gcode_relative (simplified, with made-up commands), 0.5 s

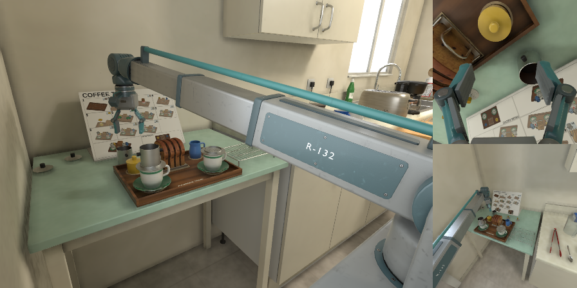R 882 197 155, -1 0 -100, 58 81 0, 75. Base. Camera 20 427 398, 77 -55 -33, -58 -82 1

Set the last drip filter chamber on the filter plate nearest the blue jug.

G91 G1 X70.0 Y2.8 Z-56.2 A0.3 B0.1 C14.4 S75.7
